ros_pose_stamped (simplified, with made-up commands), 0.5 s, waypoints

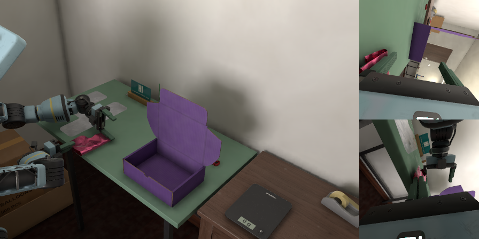R 490 195 14, 94 34 -5, 6 -3 100, 2. L 666 151 79, 34 -92 -18, 6 -17 98, 110. Base. Camera 279 -1079 1000, 42 71 -56, 87 -48 5
right_pose: {position: {x: 0.4902, y: 0.1954, z: 0.0144}, orientation: {x: 0.430, y: 0.582, z: 0.576, w: 0.380}}
right_gripper: {position: 0.0018}
left_pose: {position: {x: 0.6663, y: 0.1505, z: 0.0791}, orientation: {x: 0.756, y: 0.133, z: 0.114, w: 0.631}}
left_gripper: {position: 0.1099}
base: {forward: 0.0000, left: 0.0000, turn_left: 0.000}

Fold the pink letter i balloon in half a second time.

right_pose: {position: {x: 0.4904, y: 0.1953, z: 0.0116}, orientation: {x: 0.433, y: 0.585, z: 0.573, w: 0.377}}
right_gripper: {position: 0.0039}
left_pose: {position: {x: 0.6610, y: 0.1534, z: 0.0831}, orientation: {x: 0.756, y: 0.134, z: 0.113, w: 0.630}}
left_gripper: {position: 0.1100}
base: {forward: -0.0007, left: 0.0002, turn_left: 0.000}
